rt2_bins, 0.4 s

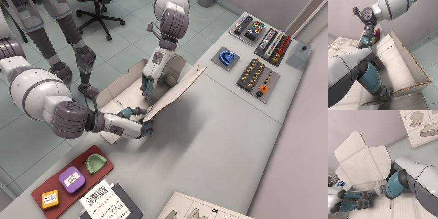R 761 -181 894, 0 88 -47, 99 -5 -11, 6, tips 22 49 149, 30 74 152, 6 77 153. L 707 -54 875, 22 -1 -98, -12 99 -3, 70, tips 21 -12 153, 30 -103 155, 6 -103 154. Base. Camera 926 -480 1498, -18 50 -85, 80 58 18

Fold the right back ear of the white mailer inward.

0 131 125 128 128 128 130 240 127 123 129 128 133 129 128 130 128 128 128 128 128 128 128 110 129 128 128 128 128 128 128 128 128 128 128 128
